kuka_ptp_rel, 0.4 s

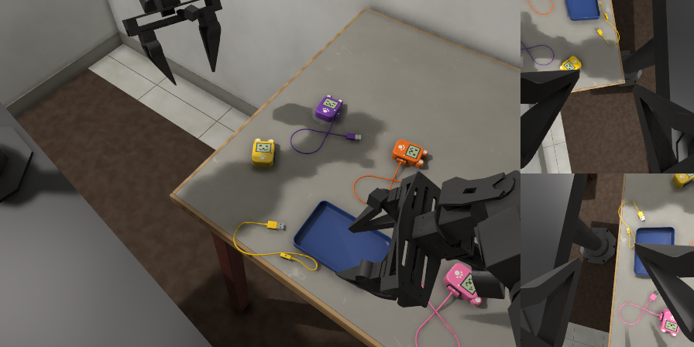R joints 31 16 91 36 76 86, 368 -151 213, -29 49 -82, 90 43 -6, 66. L joints 19 14 89 33 79 87, 423 230 234, -18 -51 -84, -96 26 5, 66. Camera 145 -232 703, 38 42 -83, 71 -70 -3

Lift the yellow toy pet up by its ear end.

R: PTP_REL {A1 5.34, A2 9.69, A3 -12.36, A4 -8.88, A5 5.10, A6 9.82}
L: PTP_REL {A1 0.83, A2 16.85, A3 -17.78, A4 -2.42, A5 4.07, A6 -13.73}
